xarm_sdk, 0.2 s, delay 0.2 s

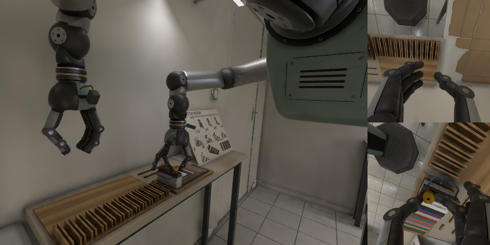R 455 8 906, -1 1 -100, 86 51 0, 19, tips 0 -20 144, 23 78 145, 0 17 146, -23 86 142. L 484 334 1040, -1 0 -100, -1 100 0, 21, tips 0 20 144, 23 -19 147, 0 -19 147, -23 -18 146. Base. Camera 28 496 1166, 63 -77 -14, -77 -64 5
right.set_servo_cartesian([455.0, 7.6, 906.3, -179.8, -0.5, 120.7])
right.set_gripper_position(131)
right.move_thumb(0.0, -19.7, 144.2)
right.move_index(23.0, 77.8, 144.6)
right.move_middle(0.0, 17.5, 146.4)
right.move_ring(-23.0, 86.1, 141.5)
left.set_servo_cartesian([484.4, 334.3, 1040.2, -179.8, -0.4, -179.3])
left.set_gripper_position(144)
left.move_thumb(0.0, 20.2, 144.4)
left.move_index(23.0, -19.2, 146.6)
left.move_middle(0.0, -19.0, 146.6)
left.move_ring(-23.0, -18.5, 146.2)
base.move(0.0, 0.0, 0.0)

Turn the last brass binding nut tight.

right.set_servo_cartesian([454.8, 7.4, 910.1, -179.8, -0.4, 123.6])
right.set_gripper_position(151)
right.move_thumb(0.0, -21.8, 144.4)
right.move_index(23.0, 79.4, 144.0)
right.move_middle(0.0, 19.5, 146.3)
right.move_ring(-23.0, 86.3, 141.7)
left.set_gripper_position(145)
left.move_thumb(0.0, 20.3, 144.3)
left.move_index(23.0, -19.3, 146.5)
left.move_ring(-23.0, -18.1, 146.1)
